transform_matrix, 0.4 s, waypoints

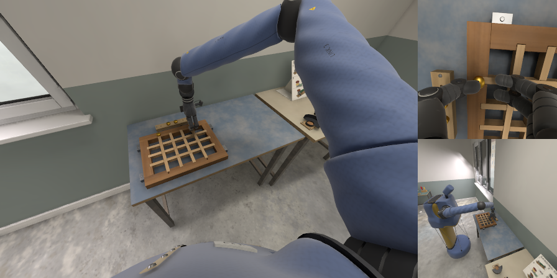R 799 46 54, 0 -1 -100, -95 -32 0, 24, tips 0 -24 158, 15 23 160, -15 23 160. Base. Head -5 47. Camera 136 -10 644, 67 -6 -74, -8 -100 0
matrix: 0.321 -0.947 0.005 0.799 -0.947 -0.321 -0.006 0.046 0.007 -0.003 -1.000 0.054; gripper: 0.024; thumb: 0.000 -0.024 0.158; index: 0.015 0.023 0.160; middle: -0.015 0.023 0.160
base: 0.000 0.000 0.000
head: -0.085 0.824

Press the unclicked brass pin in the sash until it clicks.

matrix: 0.321 -0.947 0.001 0.799 -0.947 -0.321 -0.007 0.046 0.007 0.002 -1.000 0.042; gripper: 0.025; thumb: 0.000 -0.023 0.158; middle: -0.015 0.022 0.160
base: 0.000 0.001 0.000
